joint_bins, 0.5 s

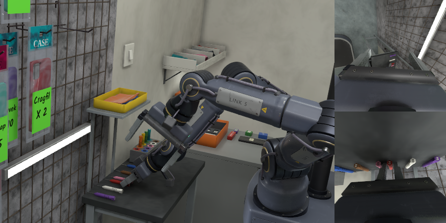R joints -51 79 -27 84 -100 16 -44, 592 104 16, 71 5 -71, -7 100 0, 19. L joints -59 -40 -58 111 -55 65 -80, 372 432 290, 50 -2 -87, 86 7 50, 110. Torso joints 507. Base. Camera -66 1416 713, 36 -89 -28, -91 -40 10

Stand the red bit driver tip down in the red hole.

128 128 128 128 131 128 125 27 128 128 128 128 128 128 128 255 128 128 128 128
